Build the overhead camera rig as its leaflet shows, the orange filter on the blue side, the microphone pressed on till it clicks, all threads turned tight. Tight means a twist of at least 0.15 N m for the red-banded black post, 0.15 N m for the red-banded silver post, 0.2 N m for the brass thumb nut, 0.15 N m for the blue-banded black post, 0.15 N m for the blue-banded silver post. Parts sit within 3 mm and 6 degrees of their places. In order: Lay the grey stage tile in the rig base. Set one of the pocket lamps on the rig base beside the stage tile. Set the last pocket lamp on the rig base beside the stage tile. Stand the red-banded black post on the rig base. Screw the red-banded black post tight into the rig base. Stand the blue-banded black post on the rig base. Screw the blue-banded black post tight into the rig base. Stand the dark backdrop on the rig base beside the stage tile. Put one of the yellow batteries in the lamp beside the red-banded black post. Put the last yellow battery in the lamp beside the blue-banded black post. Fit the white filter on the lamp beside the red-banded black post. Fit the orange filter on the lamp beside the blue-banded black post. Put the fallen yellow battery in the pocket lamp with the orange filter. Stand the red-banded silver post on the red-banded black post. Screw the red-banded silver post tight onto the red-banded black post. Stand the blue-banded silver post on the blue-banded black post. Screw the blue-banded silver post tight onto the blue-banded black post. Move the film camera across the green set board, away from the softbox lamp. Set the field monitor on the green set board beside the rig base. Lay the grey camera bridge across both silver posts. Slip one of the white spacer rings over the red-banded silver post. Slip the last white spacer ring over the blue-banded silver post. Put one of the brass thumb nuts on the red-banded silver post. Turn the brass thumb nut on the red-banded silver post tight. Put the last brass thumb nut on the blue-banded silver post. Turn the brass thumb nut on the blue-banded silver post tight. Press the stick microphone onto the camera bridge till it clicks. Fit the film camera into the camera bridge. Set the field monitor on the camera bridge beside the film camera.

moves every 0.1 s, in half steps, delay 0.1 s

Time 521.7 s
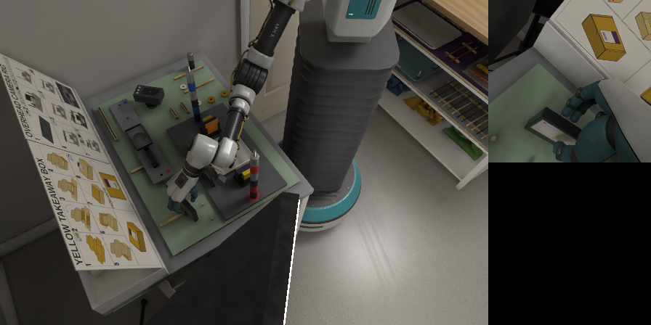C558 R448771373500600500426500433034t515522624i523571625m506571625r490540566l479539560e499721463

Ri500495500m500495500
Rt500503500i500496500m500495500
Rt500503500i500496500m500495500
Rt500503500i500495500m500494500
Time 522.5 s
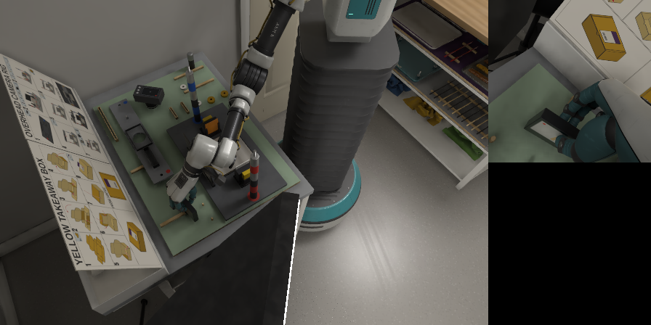C558 R447771372500600500426500433014t516530624i523560625m506559626r490540566l479539560e499720463

Rt500506498i500498499m500496498
Rt502517495i499494497m499491497r500500498l500500498
Rt503527490i498490495m499487494r500500497
Rt503529489i498488495m499486493l501500497
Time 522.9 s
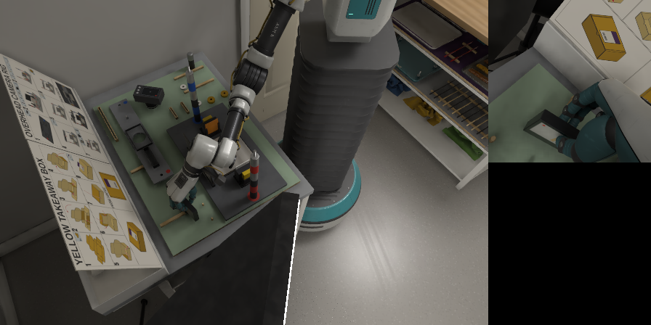C558 R447771372500600500426500433012t515531624i524558625m506557625r490540566l479539559e499720463

Rt503527489r500500497
Rr500500497l501501498
Ri497488495r500500497l500500498
Rm498486493r500500497l500500498
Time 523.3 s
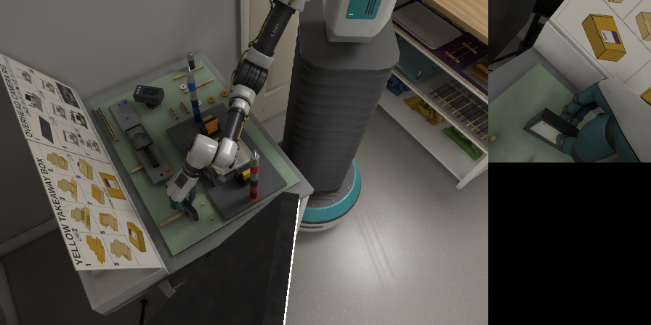C558 R447771372500600500426500433010t516532624i524558625m507557625r490540562l479540556e499720463

hold
Ri498487495r500501497l500501498
R503482502
R503458502
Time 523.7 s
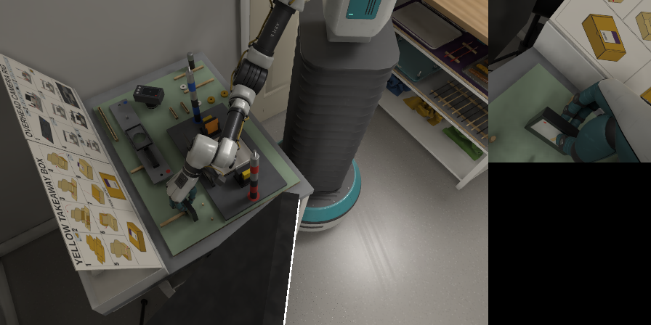C558 R447771372500600500426500433010t516532624i523558625m505557625r491540559l479540554e499720463

R508430506501502498500r499501499l500501498
R520408513502506497500
R535396521504508495500
R546394529505510494500t502526490m501486493r500501499
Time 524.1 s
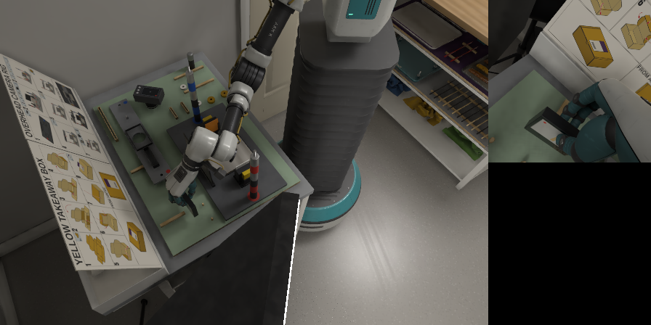C558 R449760373501600500424501435010t516532624i524558625m505557625r490541557l478541551e497720464

R552402541505510494500
R558410553502512497500
R564426565502514501500
R567440577500518503500
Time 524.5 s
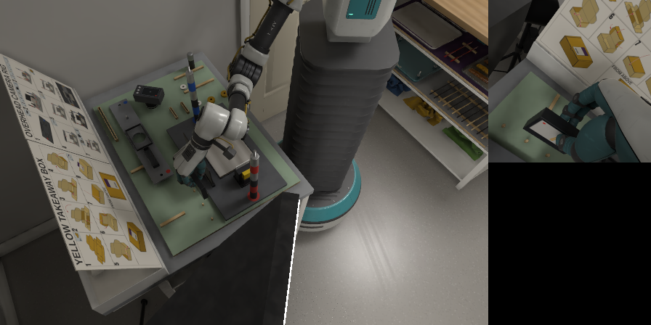C558 R459741381504600502420505440010t516532624i524558625m508557625r490542556l478541551e495720468

R566458589498518503500
R565476598495520506500
R558496603492520507500
R553514607492518507500
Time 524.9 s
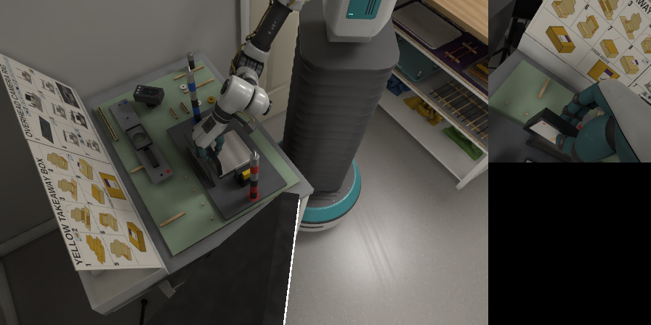C558 R471732397501600499413500450010t516532624i524558625m508557625r490542556l478541551e497726479

R545528608492516504500
R539538606494512505500
R534546602494508505500
R531554600496502505500
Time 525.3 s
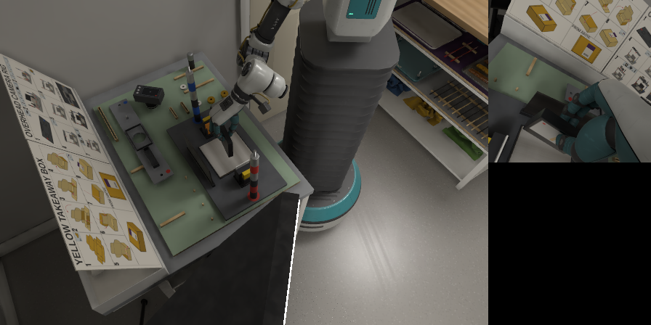C558 R480737418496600493408494460010t516532624i524558625m508557625r490542556l478541551e502731501

R530556597500498503500
R529556596502494501500
R530556594504490498500
R529556591505488496500
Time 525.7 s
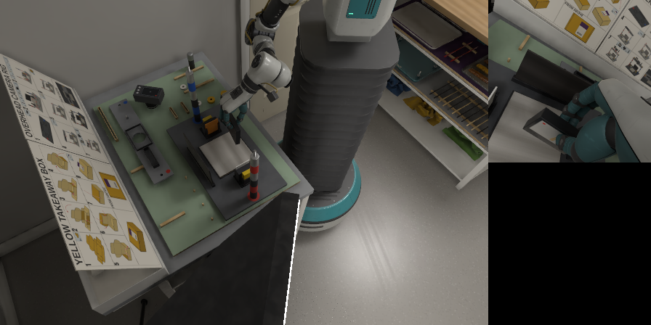C558 R485749438494599492409491460010t516532624i524558625m508557625r490542556l478541551e509727529

R530556590508486496500
R530554587509484494500
R529548579509486494500
R524538565506488495500
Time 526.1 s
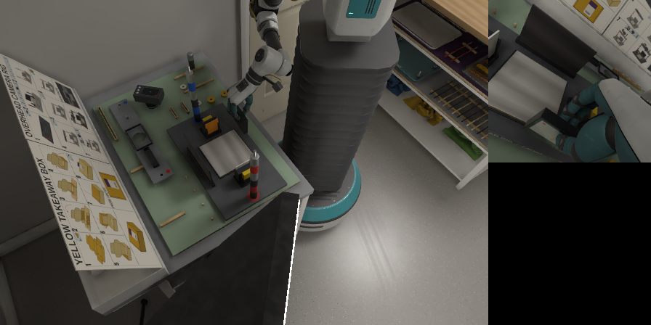C558 R490760457497600496413496451010t516532624i524558625m508557625r490542556l478541551e512714551

R516524542
R509510519501496498500
hold
R502498497m497485492r500501500
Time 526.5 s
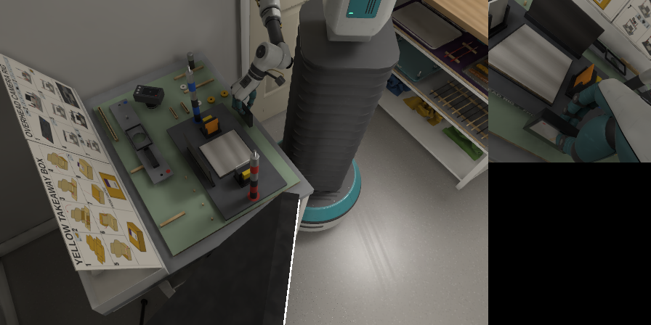C558 R494766467500600498416499446010t516532624i524558625m508557625r490542556l478541551e515706560

hold
hold
R502502497502498501500
R502506497
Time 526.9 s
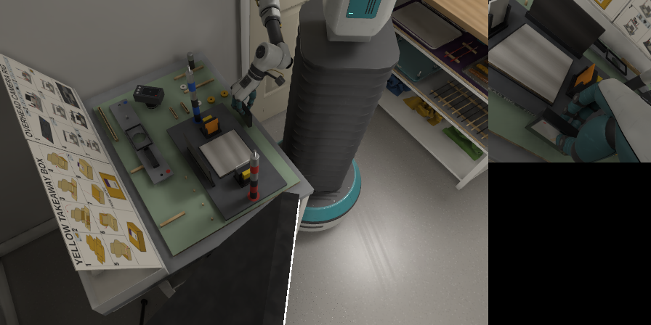C558 R494766467500600499416499446010t516532624i524558625m503556625r490543556l478541551e515705560

R502510494503498502500
R502510494503496502500
R502508494
R502508497
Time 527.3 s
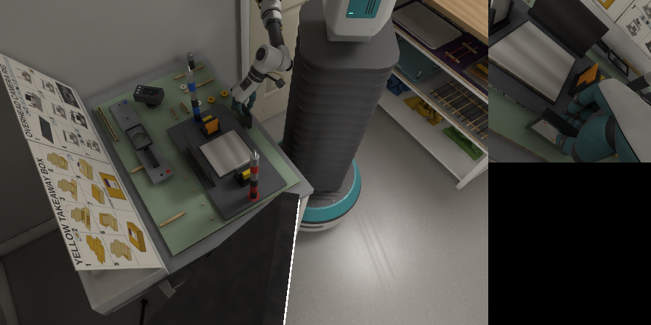C558 R493768466499600500417499444010t516532624i524558625m503556625r490543556l478541551e516707559

R502508497
R502508497502498501500
R502504497
hold
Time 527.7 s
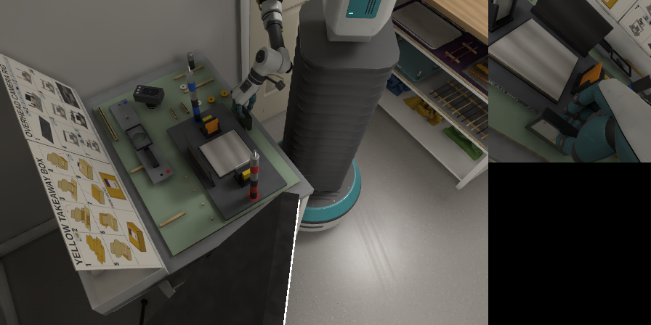C558 R493771466498600501418499443010t516532624i524558625m503556625r490543556l478541551e517708559

hold
R503500500t500514496i499494498m501492497
Rt499500500i500499500m500499500
Rt500498500i500502500m500502500
Rt500497500i500504500m499504500
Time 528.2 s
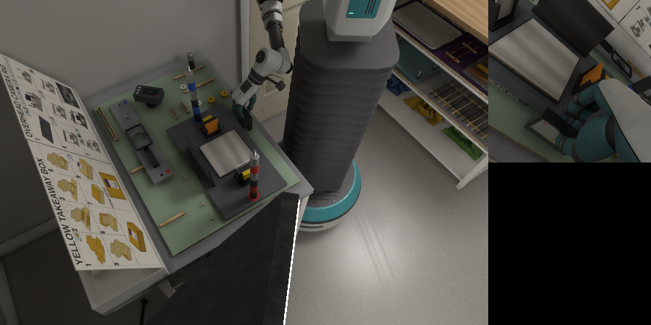C558 R493771466498600501418499443013t515530625i524558625m503557625r490543556l478541551e517708559

R501500498t500495500i500508500m500509500r500499502l500499501
Ri500507500m501509500r500498504l501497503
Rt500499500m502506500r500499503l500498505
Rm502502500r500499506
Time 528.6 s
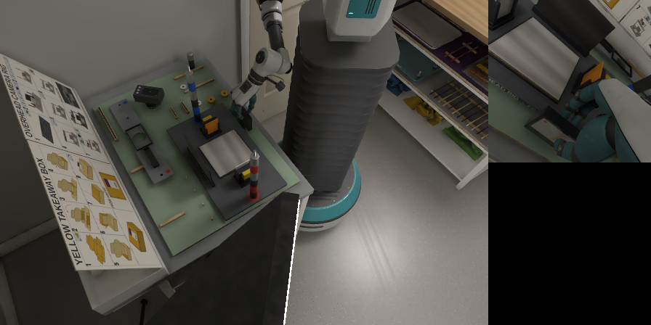C558 R493771466498600501418499443026t515525625i524566625m504566625r490541559l479539553e517708559

Rm502500500l500500502
Rr500499505l501500502
Rr500500502
Rr500500502l500500502
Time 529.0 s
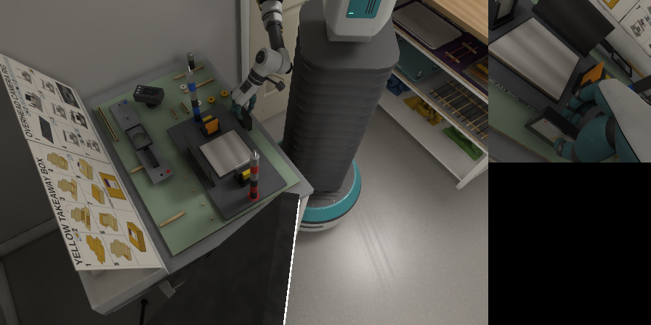C558 R493771466498600501418499443026t515526624i524567625m506567625r490540565l479539557e517708559

Rl500500502
hold
Rl500500501
R504498495
R502500494
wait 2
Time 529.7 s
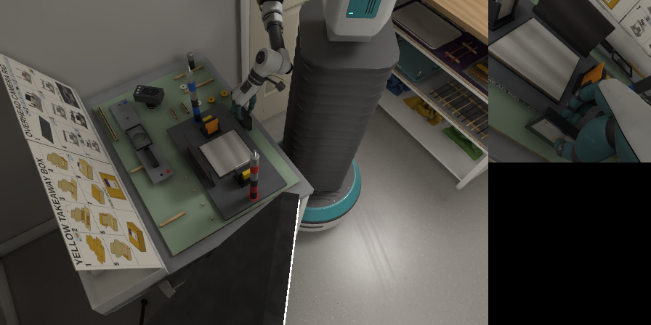C558 R493771466498600501418499443026t515526624i524567625m506567625r490540566l478539559e518709559

hold
R504474498
R500450493499502502500t500494500i500506500m500506500
R487440470495510506500t500482500i500518500m500518500
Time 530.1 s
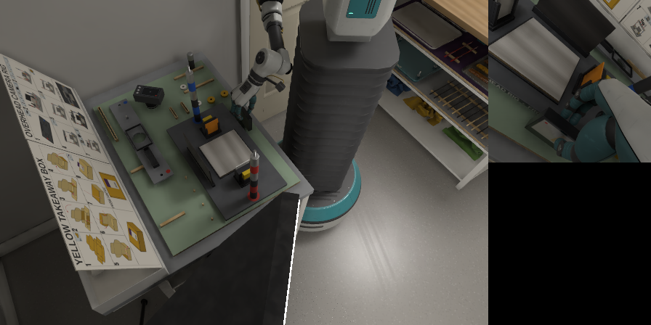C558 R493770466498600501418499443026t515526624i524567625m506567625r490540566l478539559e517709559

R472446447492516511500t500472500i500528500m500529500
R461454421488520513500t500475500i500524500m500525500
R457460411489522512500
R455462402491520508500i500505500
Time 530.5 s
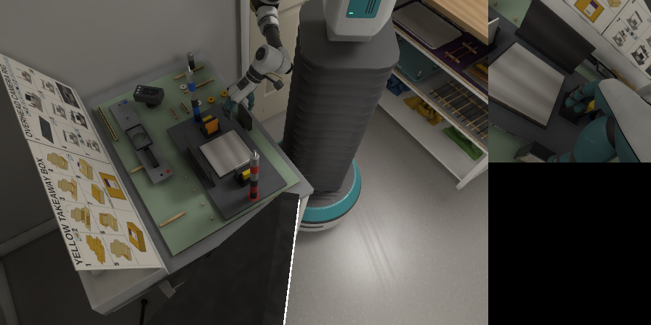C558 R488760457492600496413491451080t515500625i524594626m506594626r490540566l478539559e512714551

R458462402494514505500
R460462403
R460462403498498499500
R460462403500492497500
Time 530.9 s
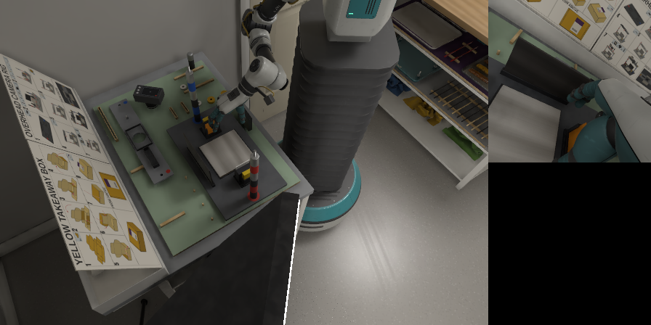C558 R479752437488599492409486461090t515494625i524600626m506599625r490540566l478539559e504724530

R458464402497488498500
R457468403494488498500
R455470402491486496500
R453474405484488495500
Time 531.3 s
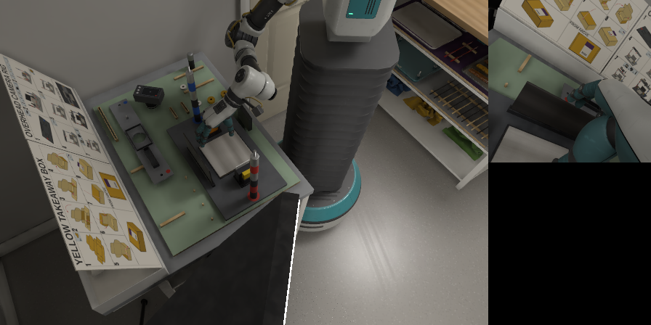C558 R470746418491599489412487455090t515494625i524599626m506599625r490540566l478539559e490723512

R454480411479490495500
R462488427478492496500
R470492443481494496500
R485494469
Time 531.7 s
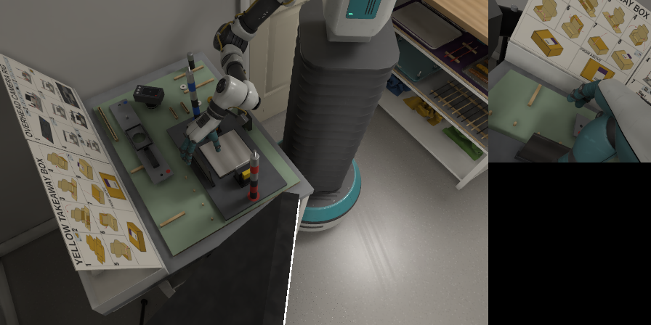C558 R461742400496597478415485450090t515494625i524599626m506599625r490540566l478539559e482718502

R497496488
R504498498497500500500
hold
hold
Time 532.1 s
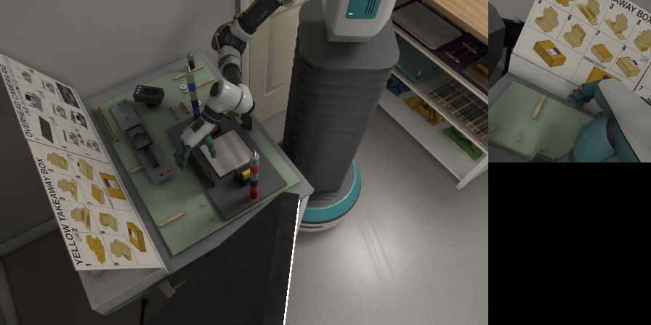C558 R459742395497596473415483450090t515494625i524599626m506599625r490540566l478539559e481717500

hold
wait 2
B497498501
B491495504
B484491508
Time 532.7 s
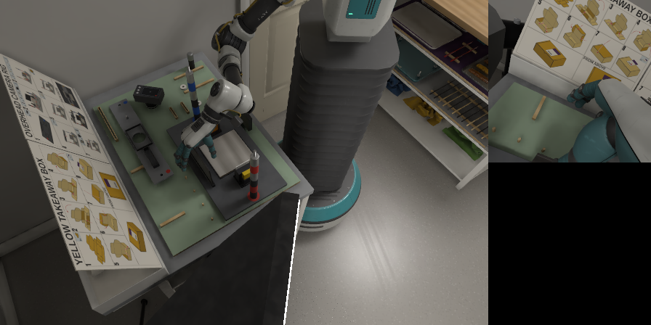C558 R459742396497596472415483450090t515494625i524599626m506599625r490540566l478539559e481717501

B478487510
B472483513
B467480515
B463477517
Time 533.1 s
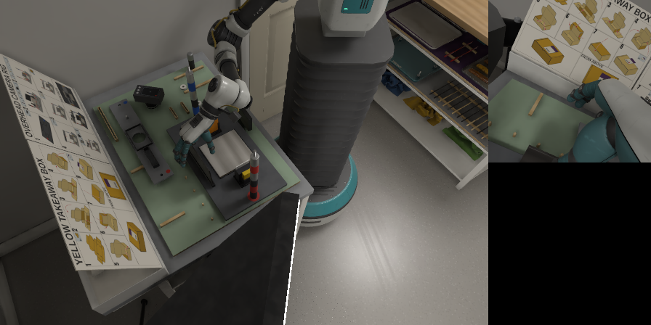C558 R457742401498596472416483448090t515494625i524599626m506599625r490540566l478539559e476717507

B460476518
B458474519
B458474520
B458474520
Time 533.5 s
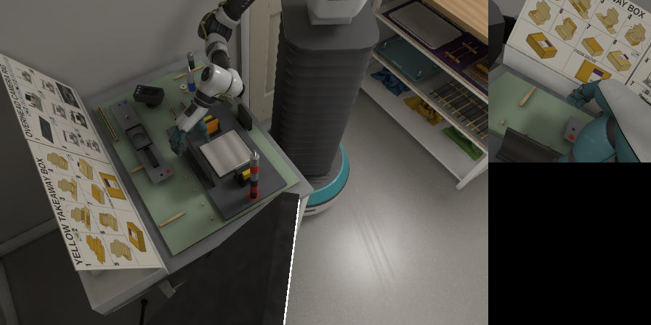C558 R453742411499596472419483444090t515494625i524599626m506599625r490540566l478539559e467717518

R503498500 B459475519
B461477518
B465479516
B469482514
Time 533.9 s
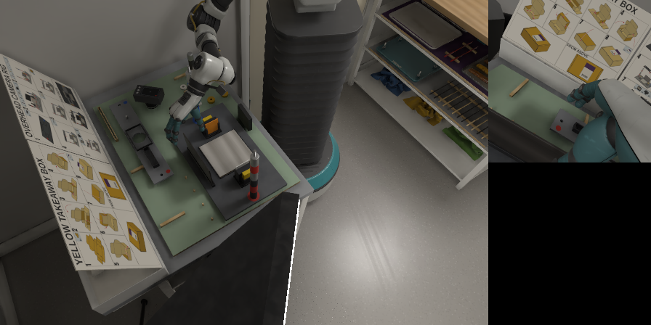C558 R448742422501596472422483439090t515494625i524599626m506599625r490540566l478539559e456717529

B474484512
B480488509
B487492506
B494496503
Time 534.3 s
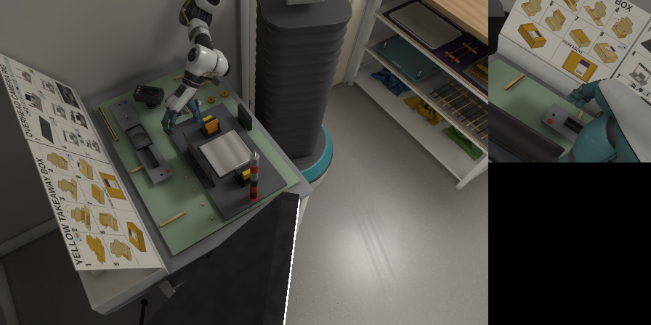C558 R445742428502596472425483437090t515494625i524599626m506599625r490540566l478539559e450718535

hold
hold
hold
hold
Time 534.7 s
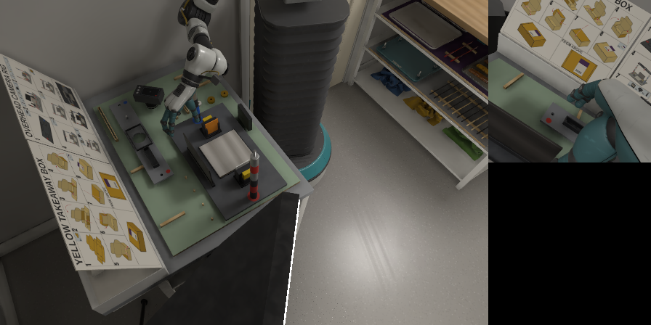C558 R444742429502596472425483436090t515494625i524599626m506599625r490540566l478539559e449718536

hold
R491492508507498500500
R480488513517498500500
R469482519527496500500
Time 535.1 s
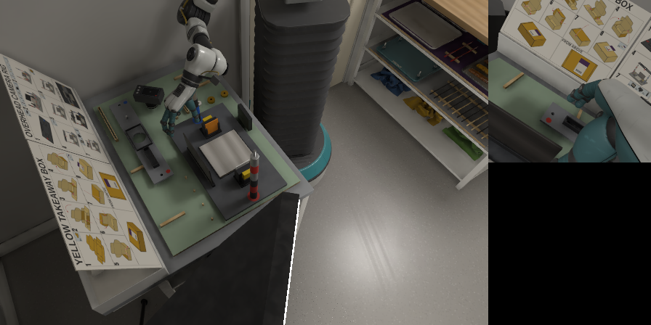C558 R444742429502596473425484436090t515494625i524599626m506599625r490540566l478539559e447716536

R459482522534498498500
R441484526538500499500
R423490523538506496500
R407502518528514493500
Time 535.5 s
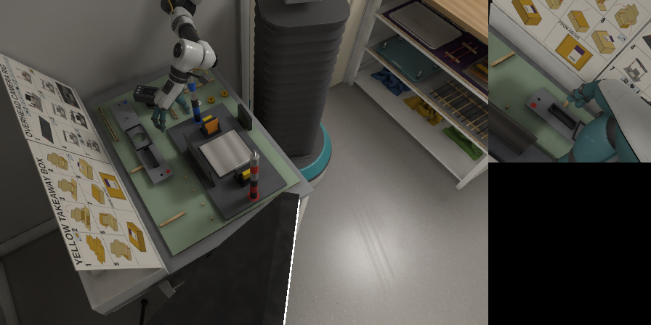C558 R435739435503600495426499433090t515494625i524599626m506599625r490540566l478539559e435702533

R397514511516522492500
R397532508504524495500
R402544507494522498500
R410560513489520502500
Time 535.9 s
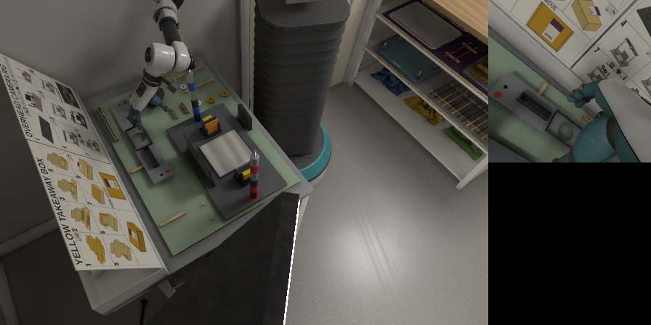C558 R415742437509599507419511443090t515494625i524599626m506599625r490540566l478539559e429691530

R421572519488514503500
R440582528490504507500
R458586533490496510500
R479578535494492511500
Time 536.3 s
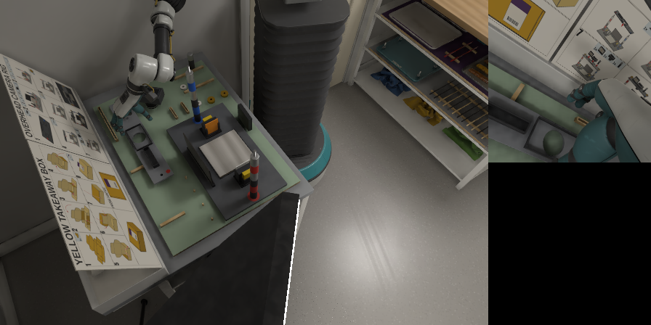C558 R398756440508600500413507450090t515494625i524599626m506599625r490540566l478539559e430694533

R493562530496490509500
R502532517
R502510507
hold
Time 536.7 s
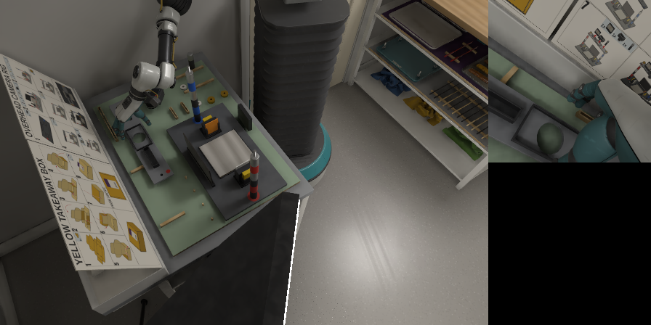C558 R395770446502600497416500446090t515494625i524599626m506599625r490540566l478539559e433700538

hold
hold
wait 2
R503494502
hold
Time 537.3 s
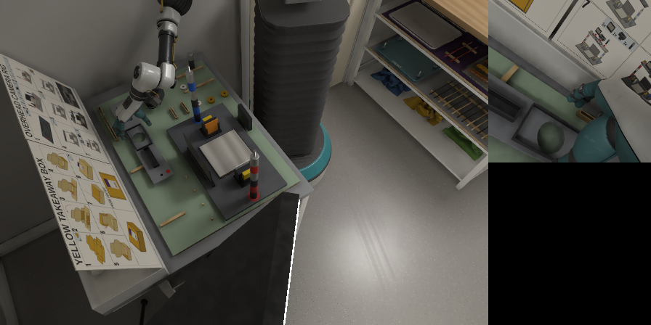C558 R395770446502600497416500446090t515494625i524599626m506599625r490540566l478539559e433701538

hold
hold
R503512500
R502528497502500501500
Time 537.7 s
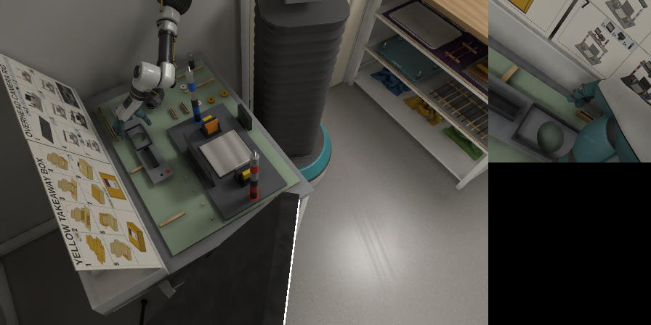C558 R395769446502600497416500446090t515494625i524599626m506599625r490540566l478539559e433700539

R504544498
R504548498
R504546498
R504534498
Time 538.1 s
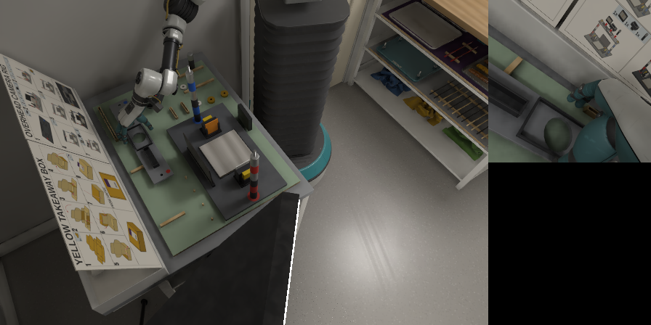C558 R395777446502600498416500446090t515494625i524599626m506599625r490540566l478539559e439708536

R503518500
hold
R503496500500498500500
Rt500504500i500496500m500495500
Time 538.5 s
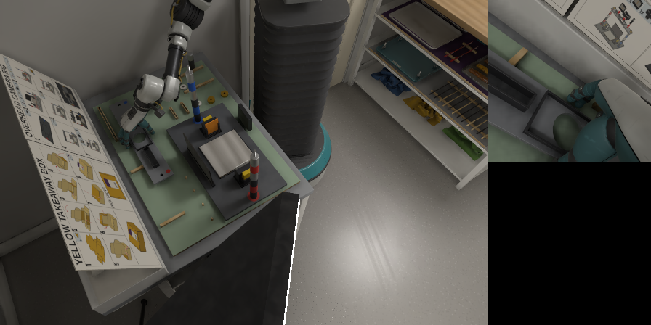C558 R395783446502600497416500446090t515494625i524599626m506599625r490540566l478539559e443712534

R502496501
Ri500497500m500495500
Rt500503500i500497500m500495500
Rt500503500i500497500m500495500
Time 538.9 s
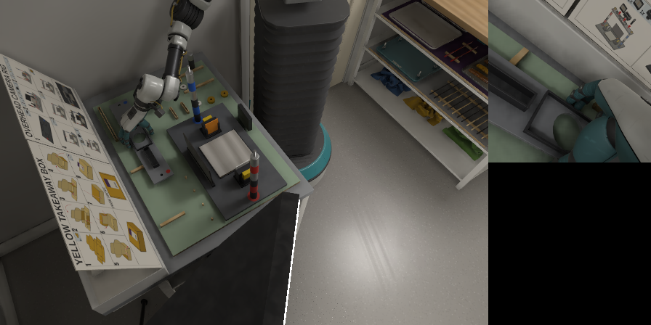C558 R395783446502600498417500445082t515498625i524595626m506594625r490540566l478539559e443712534

R503496500t500503500i500497500m500495500
Rt500503500i500497500m500500499
Rt500503500i500497500m500501500
Rt500498500i500497500
Rt500502500i500500499m500498500
Rt500511500i500496500m500493499r500500498l501501499
Rt500520500i499492501m500490499r500500497l501501497
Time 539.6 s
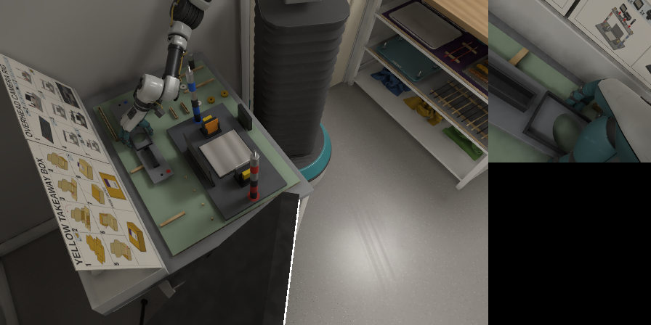C558 R395783446502600498417500445074t515502625i524591625m506591625r490540566l478539559e443712534

Rt501522499i499490501m500489499
Rt501522499i499488500m500487499r500500497l500500498
Rr500500497l500500498
Rl500500498
Rm500488499r500500497l500501498
